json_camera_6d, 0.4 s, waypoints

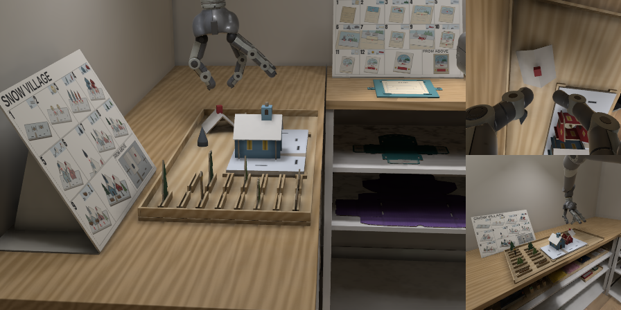R -29 -185 1859, 9 95 30, 100 -8 -4, 27, tips 0 -26 176, 30 125 157, 0 24 178, -30 124 157. Base. Camera 531, -2 -95 -31
{"arm": {"position": [-0.029, -0.185, 1.859], "rotation": [0.017, -0.305, 0.952, 0.995, -0.084, -0.045], "gripper": 0.027, "thumb": [0.000, -0.026, 0.176], "index": [0.030, 0.125, 0.157], "middle": [0.000, 0.024, 0.178], "ring": [-0.030, 0.124, 0.157]}, "base": [0.000, 0.000, 0.000]}

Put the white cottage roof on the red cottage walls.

{"arm": {"position": [-0.035, -0.151, 1.887], "rotation": [-0.196, -0.302, 0.933, 0.977, -0.145, 0.158], "gripper": 0.027, "thumb": [0.000, -0.026, 0.176], "index": [0.030, 0.125, 0.157], "middle": [0.000, 0.024, 0.178], "ring": [-0.030, 0.124, 0.157]}, "base": [0.000, 0.000, 0.000]}
